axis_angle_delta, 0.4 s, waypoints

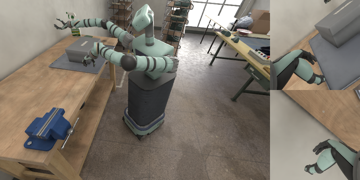R 512 -867 1117, 59 -66 46, 55 -8 -83, 46, tips 12 10 105, 18 69 105, 3 69 105. L 483 -237 953, -10 -15 -98, -73 69 -4, 48, tips 13 -9 104, 18 -69 105, 3 -69 105. Camera 770 634 1490, -50 -55 -67, -78 62 7

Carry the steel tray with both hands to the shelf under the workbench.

right position: -1.3 1.1 -3.6; rotation: -0.52 0.72 0.46 29.1; thumb: 0.0 -0.1 0.0; index: 0.0 0.0 0.0; middle: 0.0 -0.1 -0.1
left position: -0.1 0.6 -0.5; rotation: 0.32 0.15 -0.93 10.0; gripper: 4.8; thumb: 0.0 0.1 0.0; index: 0.0 0.0 0.0; middle: 0.0 0.0 0.0
